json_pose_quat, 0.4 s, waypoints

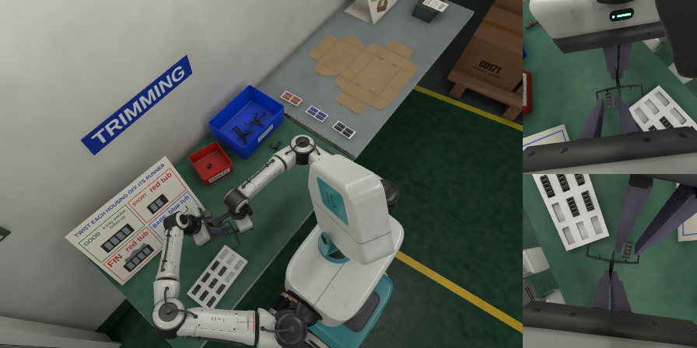R 406 47 860, 1 0 -100, 91 -41 1, 6. L 459 102 869, -21 -45 -87, -90 43 0, 27. Base. Camera 22 319 2141, 33 -34 -88, -77 -63 -4
{"right": {"position": [0.406, 0.047, 0.860], "rotation": [0.002, 0.841, 0.542, 0.003], "gripper": 0.006}, "left": {"position": [0.459, 0.102, 0.869], "rotation": [0.216, 0.517, -0.817, 0.137], "gripper": 0.027}, "base": [0.000, 0.000, 0.000]}

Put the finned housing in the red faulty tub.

{"right": {"position": [0.406, 0.047, 0.859], "gripper": 0.000}, "left": {"position": [0.458, 0.100, 0.860], "rotation": [0.217, 0.519, -0.814, 0.144]}}
